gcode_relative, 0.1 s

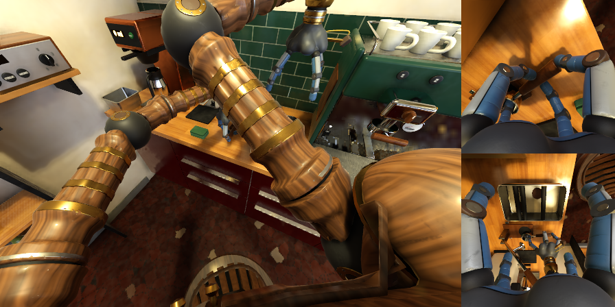R 595 -466 363, 0 0 -100, 0 100 0, 195, tips 0 -110 179, 109 0 179, 0 109 179, -109 0 179. L 737 -264 53, -1 -12 -99, -77 63 -7, 133, tips 0 55 178, 17 -1 173, -1 -98 179, -20 -1 174. Camera 113 -29 630, 62 -23 -75, -34 -94 0

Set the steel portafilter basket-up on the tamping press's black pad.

T1 G91 G1 X0.0 Y-0.1 Z0.0
T2 G91 G1 X-1.9 Y-5.1 Z-1.9 A-0.1 B0.1 C-0.6 S118.4
